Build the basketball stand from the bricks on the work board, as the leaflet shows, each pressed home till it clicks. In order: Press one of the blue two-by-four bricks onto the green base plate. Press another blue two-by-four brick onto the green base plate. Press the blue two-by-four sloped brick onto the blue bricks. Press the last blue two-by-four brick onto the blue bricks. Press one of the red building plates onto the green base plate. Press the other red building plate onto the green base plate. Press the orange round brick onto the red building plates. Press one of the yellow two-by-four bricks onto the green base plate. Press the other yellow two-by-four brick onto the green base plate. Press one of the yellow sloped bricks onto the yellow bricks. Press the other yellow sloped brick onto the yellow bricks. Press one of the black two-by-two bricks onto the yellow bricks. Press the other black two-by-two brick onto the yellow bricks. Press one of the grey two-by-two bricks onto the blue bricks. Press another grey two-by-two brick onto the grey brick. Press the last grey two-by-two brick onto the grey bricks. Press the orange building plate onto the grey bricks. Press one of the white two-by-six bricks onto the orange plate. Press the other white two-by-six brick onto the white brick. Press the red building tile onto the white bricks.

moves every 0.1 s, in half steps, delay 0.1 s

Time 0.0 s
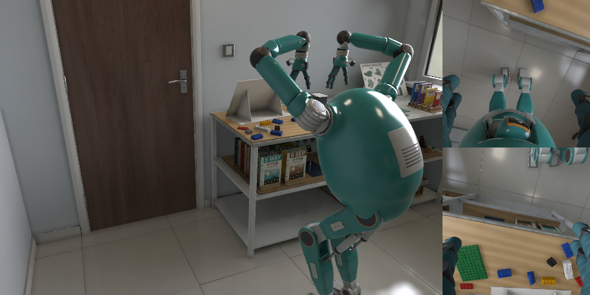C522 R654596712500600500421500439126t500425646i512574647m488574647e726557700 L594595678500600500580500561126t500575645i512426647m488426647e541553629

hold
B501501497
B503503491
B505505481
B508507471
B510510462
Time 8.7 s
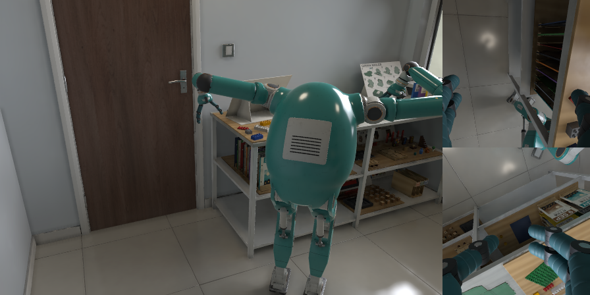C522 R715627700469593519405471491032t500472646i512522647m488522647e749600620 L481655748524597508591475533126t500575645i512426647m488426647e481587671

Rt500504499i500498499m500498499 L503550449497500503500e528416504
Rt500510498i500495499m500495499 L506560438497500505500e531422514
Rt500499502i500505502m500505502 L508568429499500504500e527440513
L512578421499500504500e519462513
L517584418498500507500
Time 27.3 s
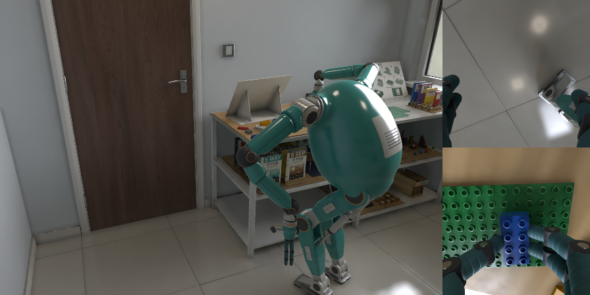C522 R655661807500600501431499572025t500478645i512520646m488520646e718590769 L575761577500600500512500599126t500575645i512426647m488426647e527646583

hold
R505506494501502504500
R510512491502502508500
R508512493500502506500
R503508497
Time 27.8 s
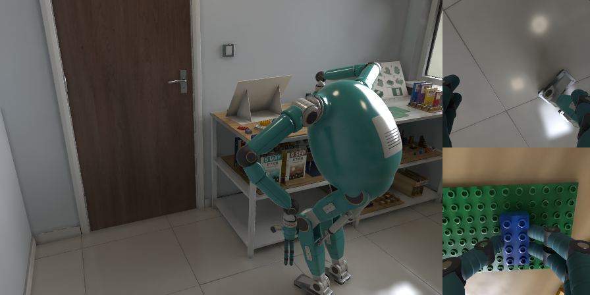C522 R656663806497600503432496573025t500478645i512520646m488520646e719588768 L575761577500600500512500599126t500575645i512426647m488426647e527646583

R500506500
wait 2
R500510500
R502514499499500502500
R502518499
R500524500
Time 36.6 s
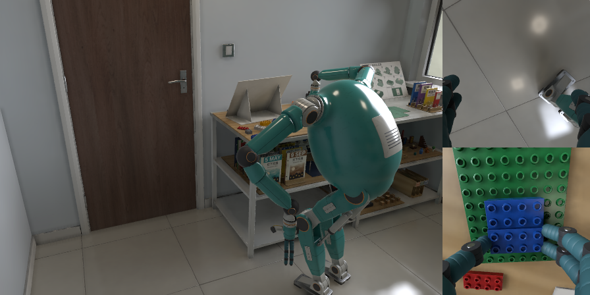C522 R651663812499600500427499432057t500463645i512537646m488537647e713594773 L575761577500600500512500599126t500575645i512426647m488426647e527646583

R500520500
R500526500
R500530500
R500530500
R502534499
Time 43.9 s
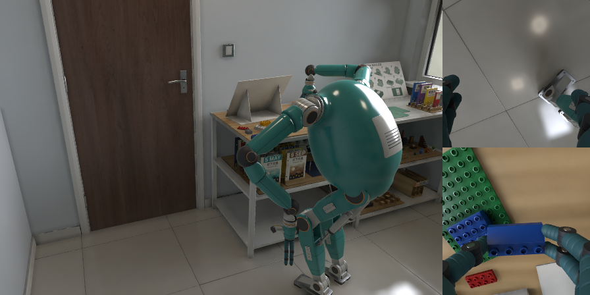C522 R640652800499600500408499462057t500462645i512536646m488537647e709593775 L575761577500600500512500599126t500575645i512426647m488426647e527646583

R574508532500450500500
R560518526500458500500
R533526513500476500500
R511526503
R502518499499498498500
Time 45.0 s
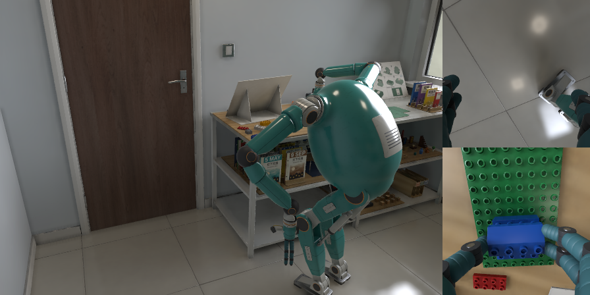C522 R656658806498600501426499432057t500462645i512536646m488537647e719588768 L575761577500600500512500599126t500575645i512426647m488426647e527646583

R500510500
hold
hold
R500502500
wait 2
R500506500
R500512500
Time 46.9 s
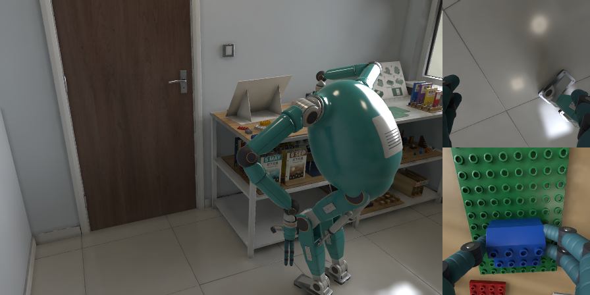C522 R656662806496600503426499433057t500462645i512536646m488536646e720588767 L575761576500600500512500599126t500575645i512426647m488426647e527646583

R502502499t500499500i500501500m500501500
R500496500t500498500i500502500m500502500
R500490500t500497500i500503500m500503500
R499482498t500497500i500503500m500503500
R494466493502502499500t500492500i500508500m500508500
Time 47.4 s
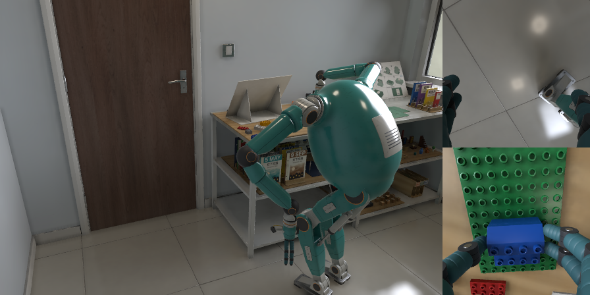C522 R656660806497600502426499433064t500459645i512539646m488539646e720588767 L575761577500600500512500599126t500575645i512426647m488426647e527646583

R483452486t500494500
R457458463
R431474437498502501500
R419486424t500500501e457520530
R413492420499502498500e444520536
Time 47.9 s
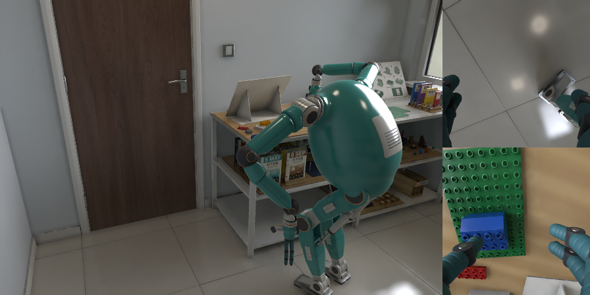C522 R644651795497600502425499434077t500452645i512546646m488547646e717588769 L575761577500600500512500599126t500575645i512426647m488426647e527646583

R410494416499502498500e431526540
R410496416500504500500e420530539
R409496414498504501500
R412496416
R413498418498502501500
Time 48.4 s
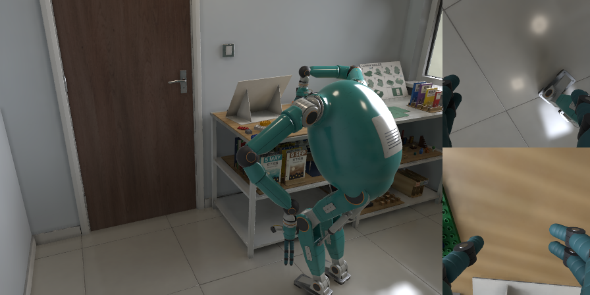C522 R620649773498600502423500436077t500452646i512547646m488547646e697596779 L575761577500600500512500599126t500575645i512426647m488426647e527646583

R412498416
R412498416500504500500
R410496416
R410496416498502501500e378504483
R411498414498502501500e381502473
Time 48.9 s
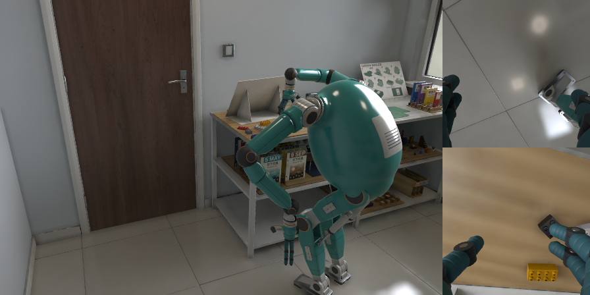C522 R595649750499600501422500438077t500452646i512547646m488547646e665602782 L575761577500600500512500599126t500575645i512426647m488426647e527646583

R414498415e384498462
R412496416500502500500
R413496418500504500500
R414500417
R412500416498502501500
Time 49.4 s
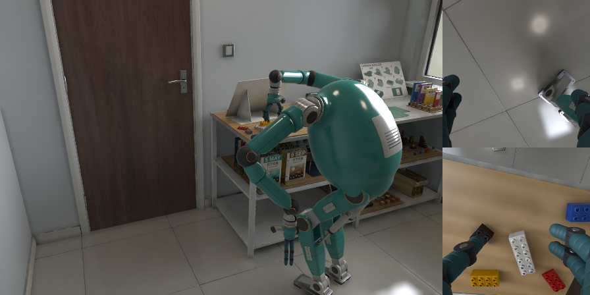C522 R571648727500600501420501440077t500452646i512547646m488547646e633602771 L575761577500600500512500599126t500575645i512426647m488426647e527646583

R413502418
R424512427499502502500
R438520439
R462530465e468506462
R486536488500500500500
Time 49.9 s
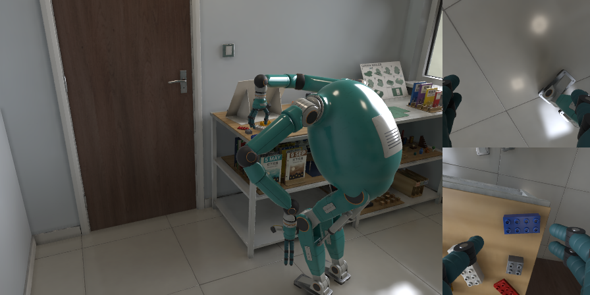C522 R550651708500600500419500441077t500452646i512547646m488547646e611602752 L575761577500600500512500599126t500575645i512426647m488426647e527646583

R498524499
hold
hold
hold
R499518504
R496536507
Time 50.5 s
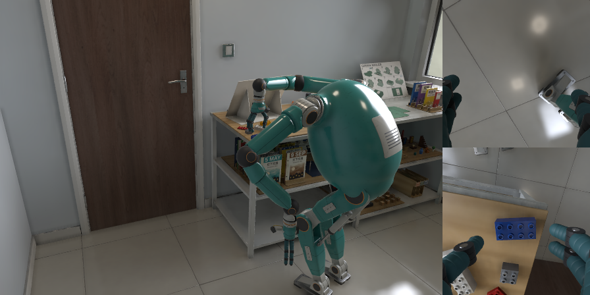C522 R549655707500600500419500441077t500452646i512547646m488547646e609604750 L574761577500600500512500599126t500575645i512426647m488426647e527646583

R498542507
R499536502
R500528500
R500520500
hold
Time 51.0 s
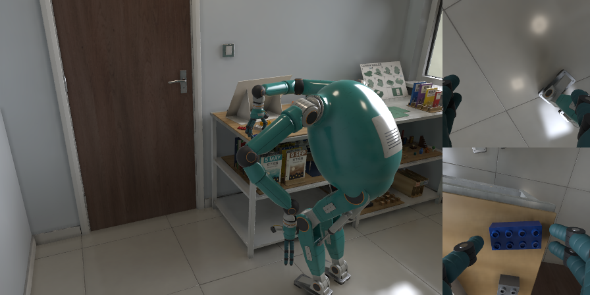C522 R549664708500600500419500441077t500452646i512547646m488547646e610609750 L575761577500600500512500599126t500575645i512426647m488426647e527646583

R500504500
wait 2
Rt500504500i500495500m500495500
Rt500505500
Ri500495500m500495500
Rt500504500i500495500m500495500
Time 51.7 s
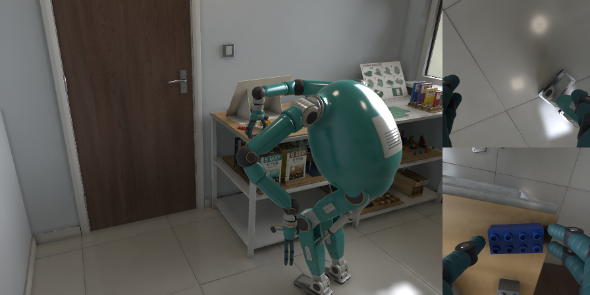C522 R549666708500600500419500441071t500455646i512543646m488544646e610610750 L575761577500600500512500599126t500575645i512426647m488426647e527646583

Rt500504500i500495500m500495500
Rt500504500i500495500m500495500
Rt500505500i500495500m500495500
Rt500500499i500500501m500499500
Rt500511498i500492499m500492499
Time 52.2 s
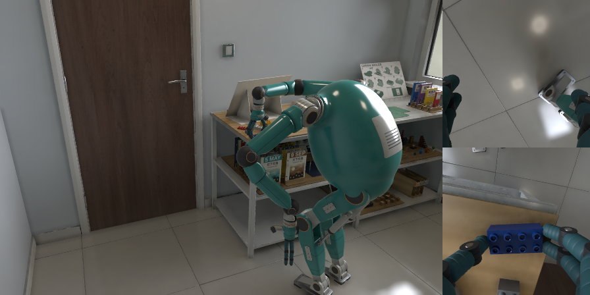C522 R549666708500600500419500441061t500460646i512538647m488538646e610610750 L575761577500600500512500599126t500575645i512426647m488426647e527646583

R501498502t500523495i500483497m500483497
R501486502t500532491i500475494m500476495
R502474501
R512462513t500532491i500474494m500474494
R526454530
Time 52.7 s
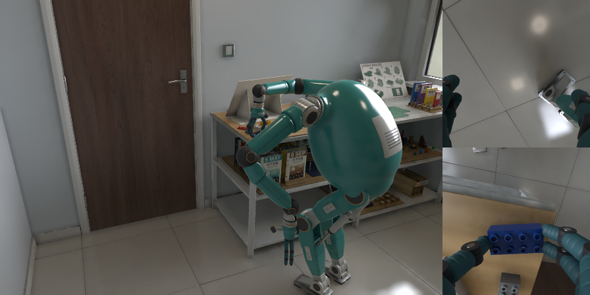C522 R549662709500600500419500441057t500462645i512537646m488537646e610609751 L575761577500600500512500599126t500575645i512426647m488426647e527646583

R548460555499498502500
R571474575e573486576
R580486586500498500500e583488575
R581492588501496498500
R583494588499496498500
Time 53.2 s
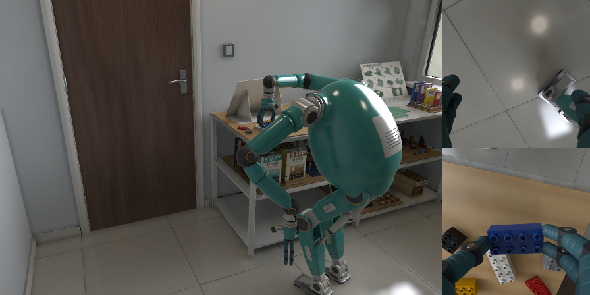C522 R566654727499600500420499440057t500462645i512537646m488537646e625604766 L575761577500600500512500599126t500575645i512426647m488426647e527646583

R582494586
R581494588499498498500
R581494588501496498500
R580494586e609484530
R581494588500498500500
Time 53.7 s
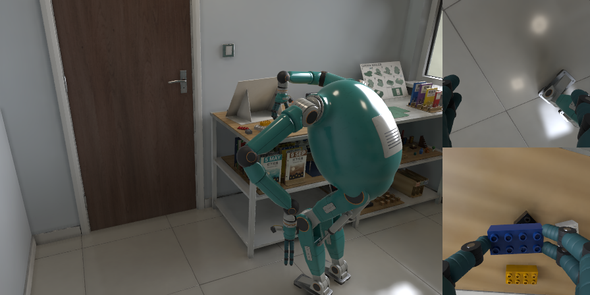C522 R589652751499600500422499437057t500462645i512537646m488537646e653604780 L575761577500600500512500599126t500575645i512426647m488426647e527646583

R581494588500498500500
R583494588499496498500
R580494586
R580494586502498499500
R583494588502498499500
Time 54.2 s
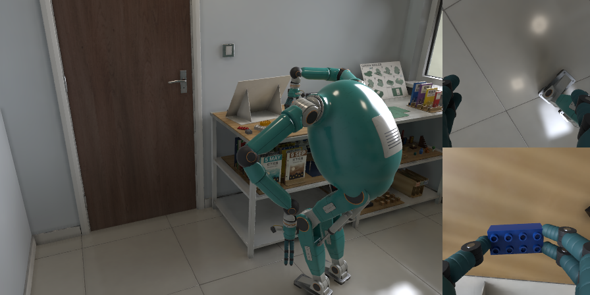C522 R612651774499600500424499436057t500462645i512537646m488537646e683600783 L575761577500600500512500599126t500575645i512426647m488426647e527646583

R583494588499496498500e579472478
R581494588
R581494588502498499500
R582498586502498499500
R579502583500496500500
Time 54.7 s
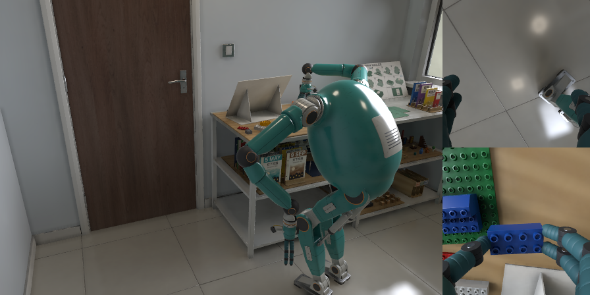C522 R634649798499600500425499434057t500462645i512537646m488537646e704594777 L575761577500600500512500599126t500575645i512426647m488426647e527646583

R571510575
R555520559502498499500
R533528534
R512530511
R501520502
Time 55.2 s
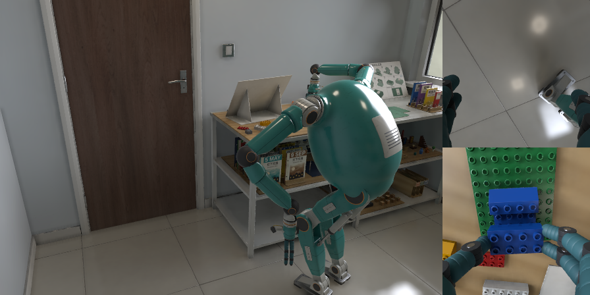C522 R649654813498600501427499432057t500462645i512537646m488537646e712592773 L575761577500600500512500599126t500575645i512426647m488426647e527646583

hold
hold
hold
R505506494
R509512489498500501500
R512512490
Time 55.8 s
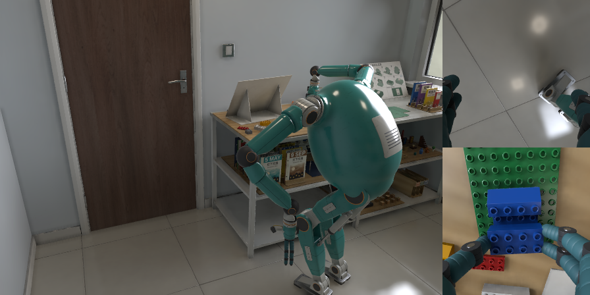C522 R649656813498600501427500432057t500462645i512537646m488537646e713593773 L575761577500600500512500599126t500575645i512426647m488426647e527646583

R508508493498500501500
R503508497
R501508498
hold
R500502500
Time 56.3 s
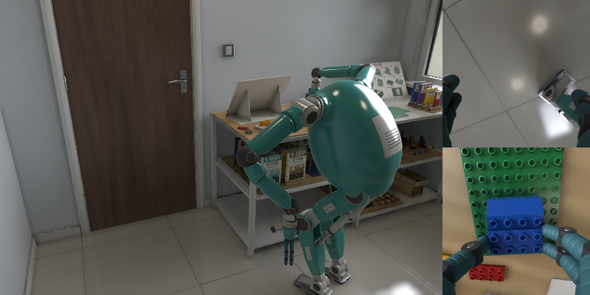C522 R651658811498600500427498432057t500462645i512537646m488537646e714592772 L575761577500600500512500599126t500575645i512426647m488426647e527646583

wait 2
R500506500
R500510500
R500516500
R500520500
R502524499
R502530499
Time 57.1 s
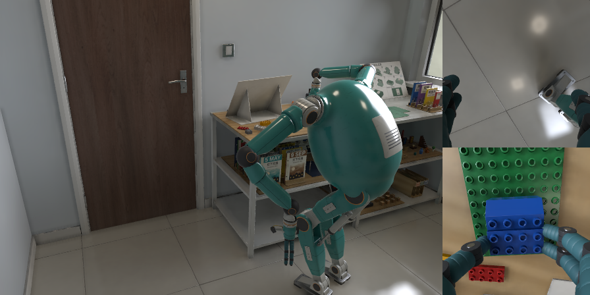C522 R651659811498600500426499432057t500462645i512537646m488537646e714592772 L575761576500600500512500599126t500575645i512426647m488426647e527646583

R500530500
R502532499
R502534499
hold
hold
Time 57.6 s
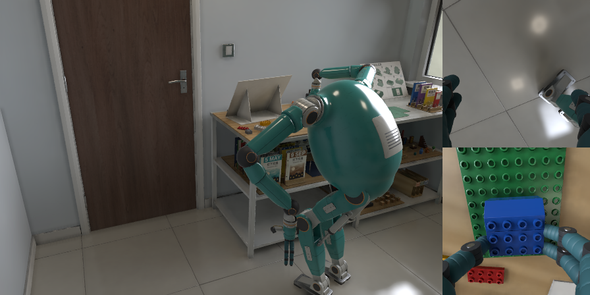C522 R651660811497600501426499432057t500462645i512536646m488536646e714593772 L575761576500600500512500599126t500575645i512426647m488426647e527646583

hold
R502518499t500517497i500487498m500487498
R502508499t500501500i500499500m500499500
R500502500t500499500i500501500m500501500
R500494500t500498500i500502500m500502500
R500488500t500497500i500503500m500503500
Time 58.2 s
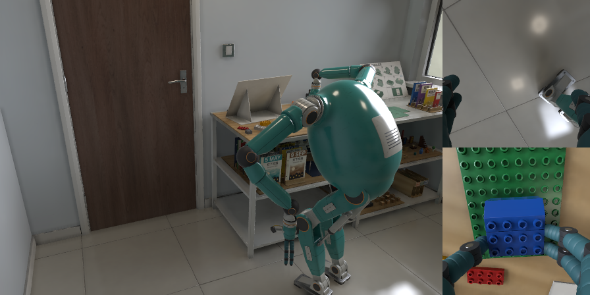C522 R651660811498600500427498432061t500460645i512538646m488538646e714593772 L575761577500600500512500599126t500575645i512426647m488426647e527646583

R500482500t500494500i500506500m500506500
R500464500
R501450502t500497500
R501464502
R500488500
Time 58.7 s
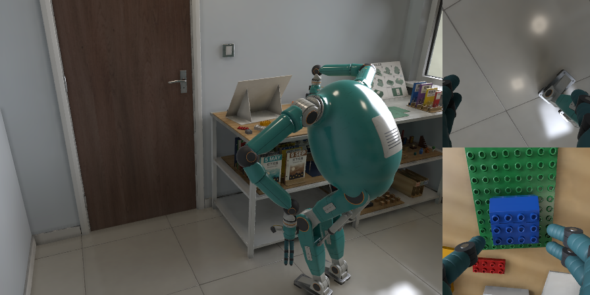C522 R651652811498600500427498432072t500454645i512544646m488544646e714591771 L574761577500600500512500599126t500575645i512426647m488426647e527646583

hold
hold
Rt500498501i500502501m500502501
Rt500491502i500509502m500509502
Rt500481502i500518502m500515502
Rt500479501i500520501m500523501
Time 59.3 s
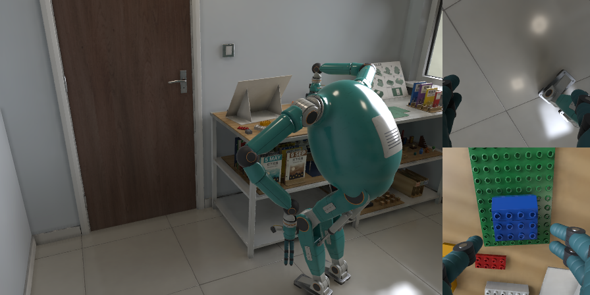C522 R651651811498600500427498432085t500448647i512550648m488550648e714591771 L575761577500600500512500599126t500575645i512426647m488426647e527646583

Rt500483499i500520498m500517499
Rt500490499m500513498
Rt500492498
Rt500496499
hold
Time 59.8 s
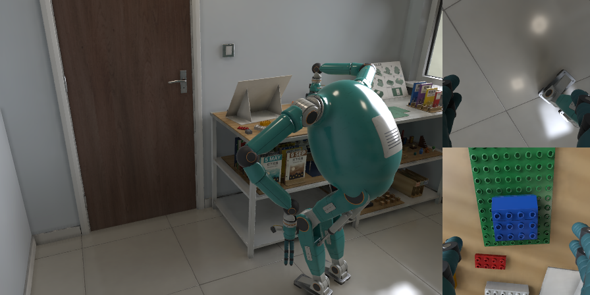C522 R651651811498600500427498432126t500425646i512573647m488573647e714591771 L575761577500600500512500599126t500575645i512426647m488426647e527646583

R499500504500506500500t500509500i500491500m500492500
R498500509500514500500t500513500i500488500m500488500
R496500516499526498500i500489500m500489500
R495500525499540498500t500508499i500489499m500490499e484504509
R493502531500552500500t500507500i500489500m500489500e482504510
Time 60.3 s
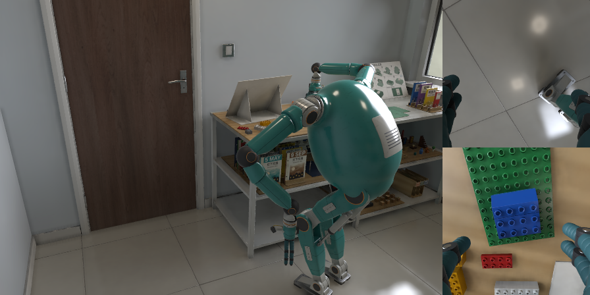C522 R651651814499600499417498444107t500437646i512561647m488561647e713592772 L575761577500600500512500599126t500575645i512426647m488426647e527646583

R494502535502558499500t500506500i500488500m500489500
R494504537501562498500t500507500i500487498m500488500
R493502538499564498500t500507500i500488494m500489496
R491502538500564500500t500508500i500487488m500489491
R493502538502564499500t500508500i500488487m500487485
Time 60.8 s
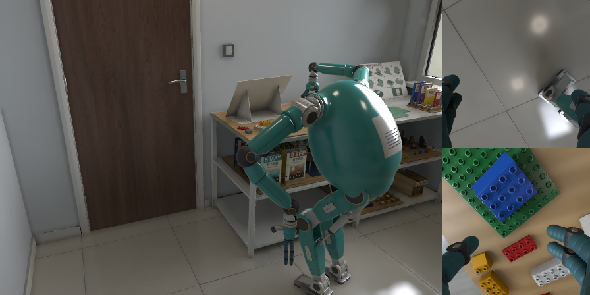C522 R649651824499600499400499498077t500448646i512540643m488542645e707594776 L575761577500600500512500599126t500575645i512426647m488426647e527646583

R493502538501562498500t500509496i500489490m500489488
R493504538501564498500t500509492i500490495m500490493
R492508536502564499500t500510489i500498499m500492498
R494512535502564499500t500512487i500496499m500495499e471508509
R495514531502560499500t500510491i500497500m500497499e471506509
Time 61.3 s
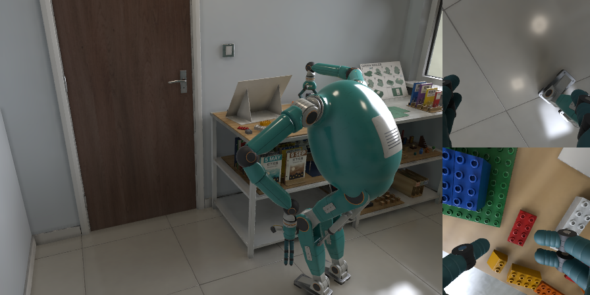C522 R647653834499600499417500556046t500463636i512527631m488526631e698598779 L574761577500600500512500599126t500575645i512426647m488426647e527646583

R494518523502552499500t500508496e477506507
R498526513502538499500t500506499m500499500
R500530506502520499500t500495504i500498500m500498500
R501526502t500502500i500499500m500499500
R500512500t500503499i500501500
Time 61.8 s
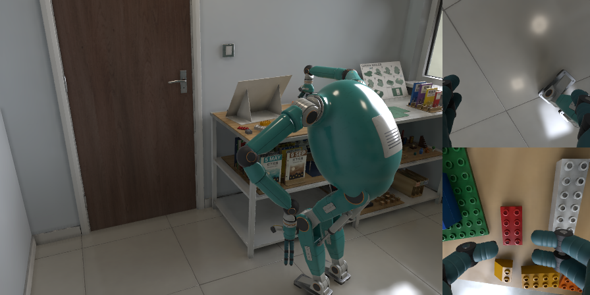C522 R646659839500600500442500581035t500471632i512523631m488523630e693601781 L575761577500600500512500599126t500575645i512426647m488426647e527646583

R499502498500500500500i500501500
R500500500
hold
hold
R502516493500502500500
R505532490
